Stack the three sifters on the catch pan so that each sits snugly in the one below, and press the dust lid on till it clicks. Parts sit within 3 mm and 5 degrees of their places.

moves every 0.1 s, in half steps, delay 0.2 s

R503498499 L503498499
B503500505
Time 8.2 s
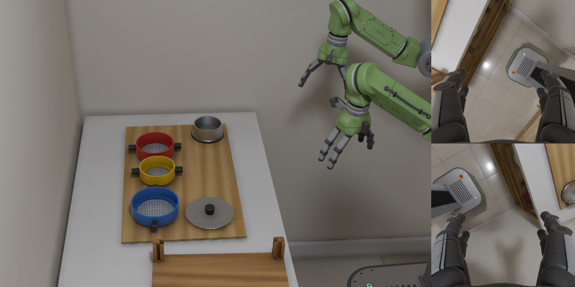C535 R589753691489599495406491534126t518426647i518574647m482574647r482426647e666722684 L594760615498599514583494556126t518574647i518426647m482426647r482574647e665727589

B509500517
B518501534
B527501550
B534502561
B537502568
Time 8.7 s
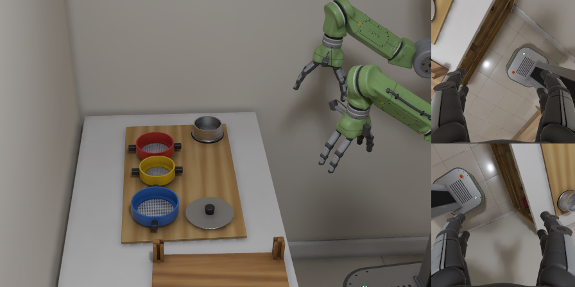C535 R577752679489599493403491524126t518426647i518574647m482574647r482426647e656722681 L590760604496599513576495565126t518574647i518426647m482426647r482574647e663727586

B538503571
B537503569
L507498499 B533502561
B527502550
B518501535
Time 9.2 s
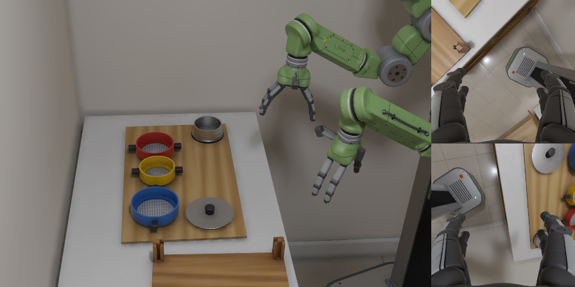C535 R552753648492599491400492502126t518426647i518574647m482574647r482426647e628722667 L582761578494599512560494580126t518574647i518426647m482426647r482574647e658727577

B509500518
hold
hold
hold
hold
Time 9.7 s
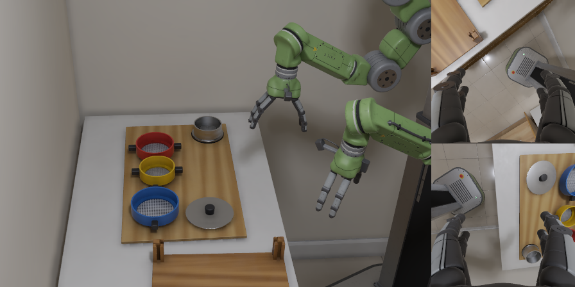C535 R548752639492599491400491495126t518426647i518574647m482574647r482426647e622722662 L582760571493599512554494584126t518574647i518426647m482426647r482574647e657727574

hold
hold
hold
hold
hold
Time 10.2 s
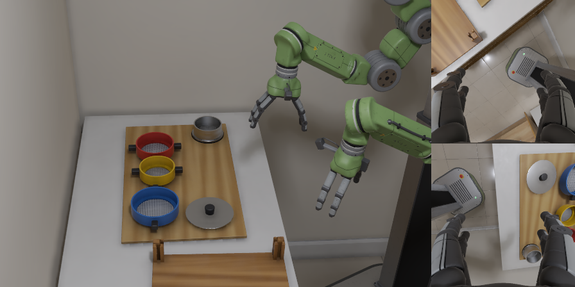C535 R548753639492599491400492495126t518426647i518574647m482574647r482426647e621722662 L581761570493599512554494584126t518574647i518426647m482426647r482574647e657727574

R481494505503494502500 L503498502
R453490506507488504500e458482490
R425486506511484504500e435476484
R408484508513480505500
R397482508515476506500
